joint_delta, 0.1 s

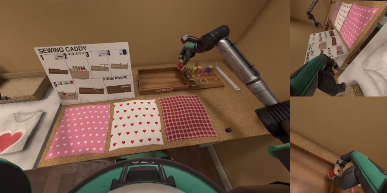R joints 51 44 -34 96 43 -74 32, 609 -243 944, 3 9 -99, 100 -1 3, 21, tips 16 29 125, 24 65 125, 7 63 125, -10 43 56, -22 42 51. L joints -2 57 47 74 92 -101 -118, 371 614 950, 51 10 -85, -18 98 1, 24, tips 15 -19 124, 16 -74 125, 6 -43 75, -10 -40 66, -22 -39 60. Torso joints 255. Base. Camera 125 -3 1297, 57 -2 -82, -4 -100 0

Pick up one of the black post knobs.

R499501501501501500500485t501510498i498495499m500496499r500501500l500500500 L499499502502500500501499t500500500i500500500m500500500r500500500l501500500 B499508484
